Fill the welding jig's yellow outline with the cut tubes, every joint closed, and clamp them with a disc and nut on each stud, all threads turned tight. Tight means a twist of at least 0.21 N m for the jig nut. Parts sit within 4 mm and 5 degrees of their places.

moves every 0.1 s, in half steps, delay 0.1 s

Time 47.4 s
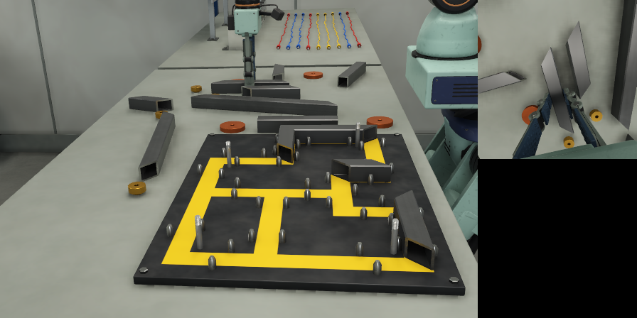C522 R504591623500600501488501401030e556463579

R502414468501490502500
R507408434500480500500
R512428398500470500500e562456449
R517458377499464498500e556466452
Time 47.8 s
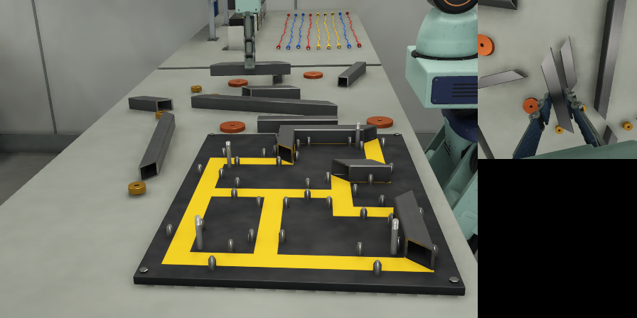C522 R504573613499600501499501400030e569453571

R521482367499460498500
R525494367499460498500
R532498368499460498500
R535498369500460500500
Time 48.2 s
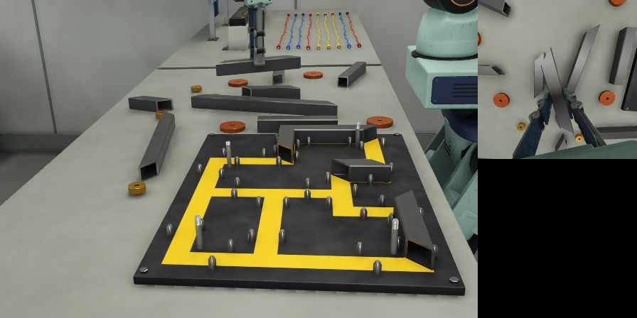C522 R509570584499600501528501404030e580448563

R540496366497460499500
R543496371497460499500
R547498371497460499500
R551498374499460498500
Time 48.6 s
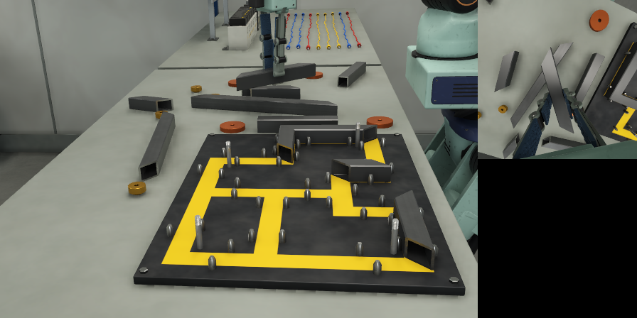C522 R518570554499600501557501418030e589445559

R555496377499458498500
R559498377497458499500
R564498378497460499500
R566496382497458499500
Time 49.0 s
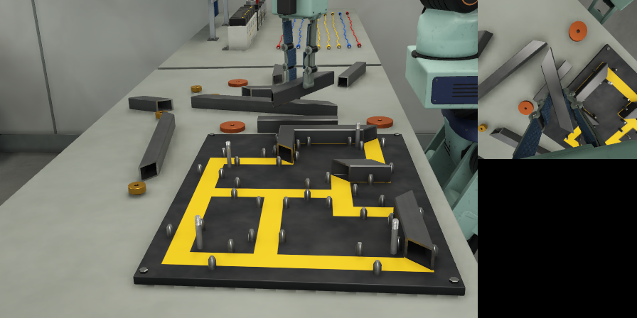C522 R531570527499600500579501439030e594444556

R569496383499456498500
R572498384500458500500
R572500390497458499500
R572504399497460499500
